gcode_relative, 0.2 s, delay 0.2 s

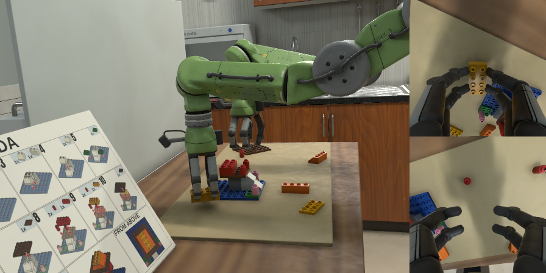R 549 -158 77, -1 1 -100, -15 -99 -1, 51, tips 19 -33 133, 18 33 133, -18 33 133, -18 -33 133. L 577 134 48, 0 0 -100, 43 -90 0, 25, tips 18 20 146, 18 -21 146, -18 -21 146, -18 20 146. Base. Camera 234 1015 366, 35 -92 -20, -94 -34 -8

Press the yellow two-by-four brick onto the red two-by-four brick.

T1 G91 G1 X15.7 Y-42.0 Z-9.4 A0.0 B0.0 C-12.7 S51.2
T2 G91 G1 X-5.0 Y-22.4 Z28.3 A0.1 B-0.1 C13.8 S9.9
